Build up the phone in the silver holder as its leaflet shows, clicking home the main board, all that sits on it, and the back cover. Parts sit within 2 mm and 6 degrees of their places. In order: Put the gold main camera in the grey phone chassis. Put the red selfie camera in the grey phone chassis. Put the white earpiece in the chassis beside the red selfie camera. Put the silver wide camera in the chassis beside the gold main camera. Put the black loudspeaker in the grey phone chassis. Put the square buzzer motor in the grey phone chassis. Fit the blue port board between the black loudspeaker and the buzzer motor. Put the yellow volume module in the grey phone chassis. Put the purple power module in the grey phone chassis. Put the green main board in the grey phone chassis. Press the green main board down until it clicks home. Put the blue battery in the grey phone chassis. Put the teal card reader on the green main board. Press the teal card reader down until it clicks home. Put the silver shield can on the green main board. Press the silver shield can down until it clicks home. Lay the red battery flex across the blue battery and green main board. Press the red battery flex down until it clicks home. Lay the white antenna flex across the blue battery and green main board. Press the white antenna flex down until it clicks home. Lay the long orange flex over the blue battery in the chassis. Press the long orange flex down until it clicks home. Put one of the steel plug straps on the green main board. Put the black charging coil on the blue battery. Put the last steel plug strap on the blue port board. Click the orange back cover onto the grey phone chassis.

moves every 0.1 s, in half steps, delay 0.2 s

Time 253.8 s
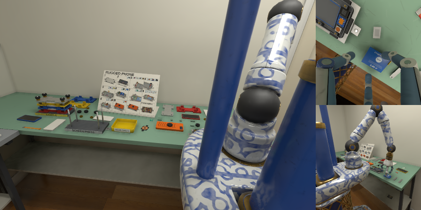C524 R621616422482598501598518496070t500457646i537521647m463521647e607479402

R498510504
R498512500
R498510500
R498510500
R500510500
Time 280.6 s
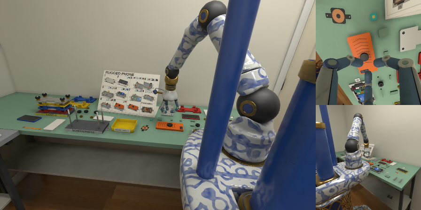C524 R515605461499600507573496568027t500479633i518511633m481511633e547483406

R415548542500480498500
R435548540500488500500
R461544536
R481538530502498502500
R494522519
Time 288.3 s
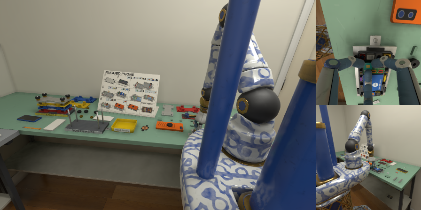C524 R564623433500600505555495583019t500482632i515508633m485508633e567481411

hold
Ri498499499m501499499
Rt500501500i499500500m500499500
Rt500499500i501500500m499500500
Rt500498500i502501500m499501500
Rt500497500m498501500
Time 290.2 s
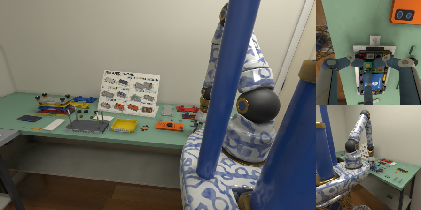C524 R564621433500600505555495583026t500479632i518510633m482510633e567480410

Rt500504500i495497500m505497500
Rt500504500i495497500m505497500
Rt500504500i495497500m505497500
R502504500t500505499i495497499m505497499
R502508500t500505499i495497499m505497499
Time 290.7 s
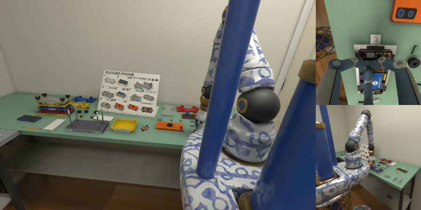C524 R564621433500600500555500584009t500487633i510506633m490506633e569480411

R500510500t500505500i495497500m505497500
R500508500t500505500
R500512498t500501499i498499499m502499499
R500518498t500504497i494497496m506497496
Rt500506496i491495494m509495494
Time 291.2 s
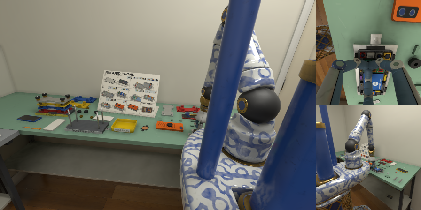C524 R565622433500600501555500583000t500492633i507504634m493504634e569481412

Rt500507496i490494494m510494494
R500512498
R500506498
R500502498
R498498498
R498494498
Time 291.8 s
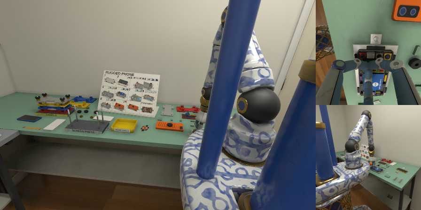C524 R565623433500600501555499583000t500493632i507503632m494504632e569481412

R500490500
R500488500i490496493
R500490500
hold
hold
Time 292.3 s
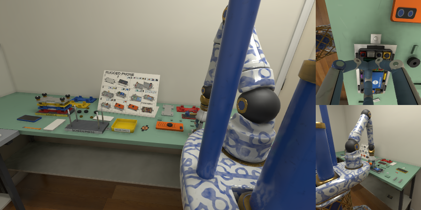C524 R564621432500600500555500583000t500493632i507502633m494503633e570480410

Rt500504498i493498496m506497496
Rt500502499i496499498m504498498
R504486500500498500500t500499499i499501498m501500498
R510466501t500491500i506505499m493504499
R534460503500492500500t500484500i513509499m487508499
R567468504500484500500t500485500i514509500m486508500
R593482508498476500500
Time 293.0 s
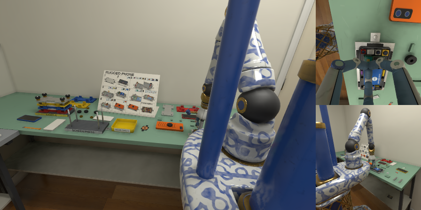C524 R565617433500600501554500584003t500490632i508504632m492505632e571477407

R607492511498472500500t500497500i504502500
R613500510500468498500
R613502510500466498500
R607502509500468498500
R601504509500470498500
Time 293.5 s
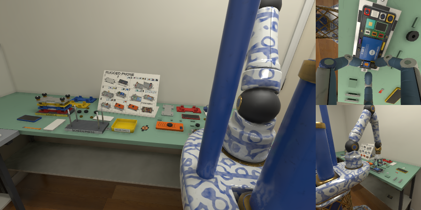C524 R590612435499600500535500594034t500475633i521512632m479513632e590475402

R583518507500476498500
R561534507500482500500
R534542503500490500500
R514542501500494498500
R502528500
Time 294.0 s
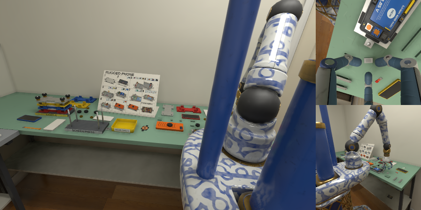C524 R614616437499600500510500599034t500475633i521512632m479513633e607480403

R500512500
hold
hold
hold
R500502502
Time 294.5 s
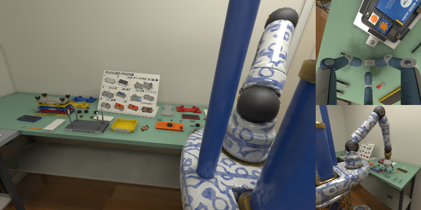C524 R616623437500600499508501600034t500475633i521512632m479513633e609484407

R498506504
R498510504502500500500
R498510504
R500510502
R500510502
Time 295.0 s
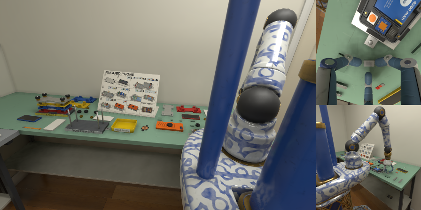C524 R615624438500600500508500600034t500475633i521512632m479513633e609485408

R500510502
R500510500
R500510500
R500510500
R500510500
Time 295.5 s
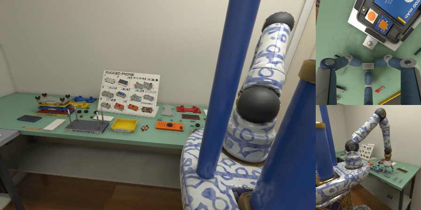C524 R615627438500600500508500600034t500475633i521512632m479513633e609487410

R500510500
R500498500
R500498500
hold
hold
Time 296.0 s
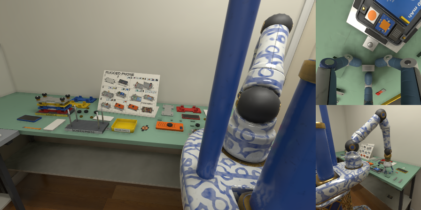C524 R615628438500600500508500600034t500475632i521512632m478513632e609488411

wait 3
R500498500t500503500i498499500m502499500
Rt500505500i496498500m504497500
Rt500505500i496498500
Rt500504500i496498500m504497500
Rt500503500i497498500m504498500
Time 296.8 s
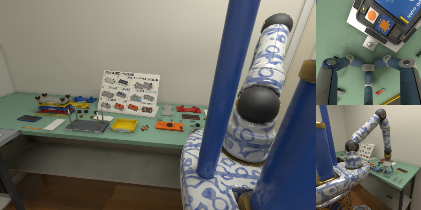C524 R615628438500600500508500600028t500479632i519511632m481511632e609488411

Rt500499500i499499500m501500500
Rt500501499i497498498m503498498
Rt500501498
Rt500503499i496498498m504498498
hold
hold
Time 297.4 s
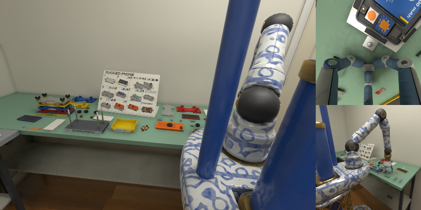C524 R615628438500600500508500600023t500480632i517510632m483509632e609488411

R500480500500502500500
R498458500500504500500
R482438500500510500500
R460430500500518500500
R426448503500526500500
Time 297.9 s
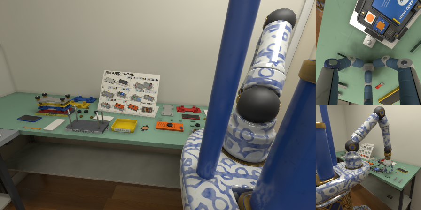C524 R615622438500600501510499599023t500481633i517510633m483510632e608485408

R396474505498530502500
R382490506498534502500
R380496505500536500500
R380500503500534500500
R388502504500530502500
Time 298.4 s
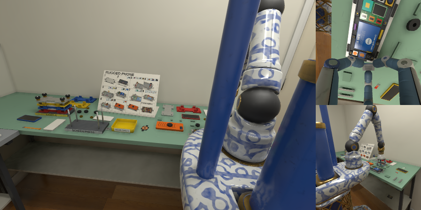C524 R591612439500600500536500593023t500481633i517510633m483510632e591476404

R406512504500524502500
R424522503500518502500
R452532502500512502500
R480536500500506502500
R496526500
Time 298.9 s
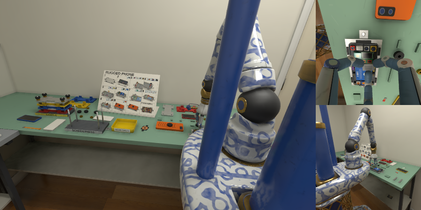C524 R565616440501600500556500583023t500481633i517510633m483510632e572477408

hold
hold
hold
hold
R500504498
R498510496500500498500
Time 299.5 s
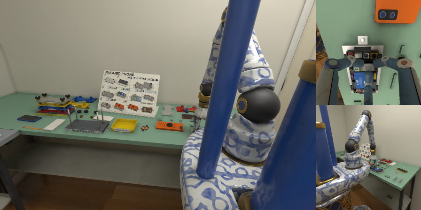C524 R564620440500600500558500582023t500481633i517510633m483510633e570481412

hold
hold
hold
hold
R500502498
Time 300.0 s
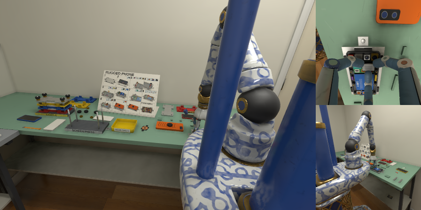C524 R564621439501600500558499582023t500481633i517510633m483510633e568482413

R502504498
R502504498
R500504500
R500504500
R500504500
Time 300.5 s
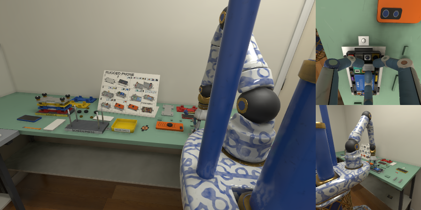C524 R564622439501600500558500582023t500481633i517510633m483510633e568482413

R500500500
hold
Rt500502498i496496497
hold
hold
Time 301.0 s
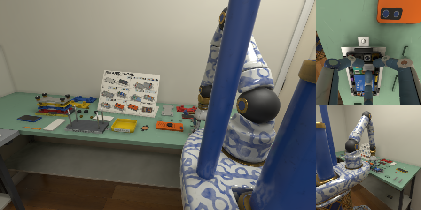C524 R564623439501600500558500582023t500481633i517510633m483510633e568482414

hold
Rm503499499
Rt500501500i498499499m501500500
Rt500499500i500501500m499500500
Ri501501500
Rt500498500i502501500m498501500
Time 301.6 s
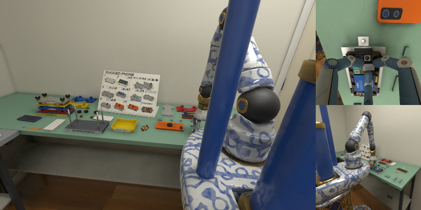C524 R564623439501600500558500582023t500481632i517510633m483510633e568482414

Rt500497500i503501500m497502500
hold
hold
hold
hold
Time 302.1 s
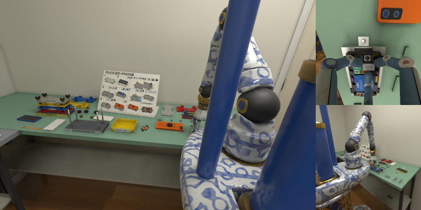C524 R564623439501600500558500582029t500477632i520511633m480511633e568482414

R502498500
R502494500
R500490500t500504501i497499500m503499500
R504492500500500502500t500506501i495498500m505498500
R508498499t500505500i495497500
Rt500504500i495497500m504497500
Rt500504500i495497500m504497500
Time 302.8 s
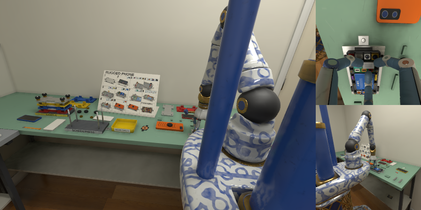C524 R564621439500600500557500582025t500481633i518511633m482511633e569481413

R500500500i495497500m504497500
Rt500504500i495497500m505497500
R500502500t500505500i495497500m505497500
Rt500505500i495497500m505497500
R500504500t500505500i495497500m505497500
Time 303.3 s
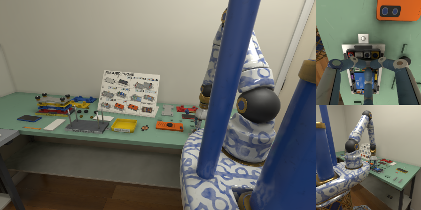C524 R565621439500600500557500582010t500487633i511506633m488507633e570481413

R500506500t500505499i496498499m505497499
R500508500t500502499i497498498m503499498
R500512500t500504497i494496496m506497496
R500514500t500507495i491495493m509495493
R500516500i490494493m510495493
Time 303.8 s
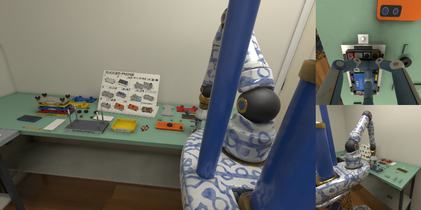C524 R565622439500600500558500582000t500492633i506504633m493504633e570482414

hold
hold
R502508498
R502504498
R502498498m508496495
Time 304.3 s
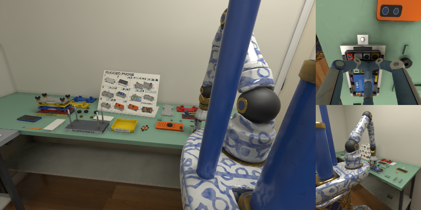C524 R565623439500600501558500582000t500493631i506504632m494503631e570483414

R502494498
R500490500
R500488500
R500490500
R500494500
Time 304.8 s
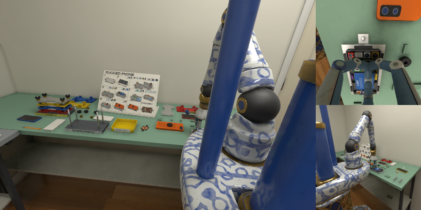C524 R565621439500600500558500582000t500493632i505503633m494503632e570482413

hold
hold
R502496500t500505497i493496495m506497496
R508476501t500502498i496497496m504498497
R518458504500504500500t500494499i504502498m496502499
R551462512500512500500t500487500i512506499m488507500
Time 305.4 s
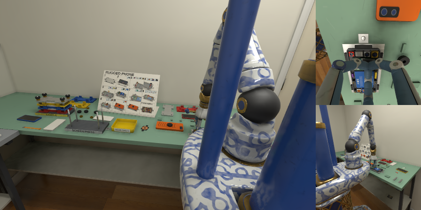C524 R565620439500600500558500582000t500493632i505503633m494503632e570481412

R584476521500520500500t500486502i513507500m487508501
R607490527500528500500t500491501
R615496528500534500500i505503501
R619500530500538500500m499501500
R619500530500540500500i500501500
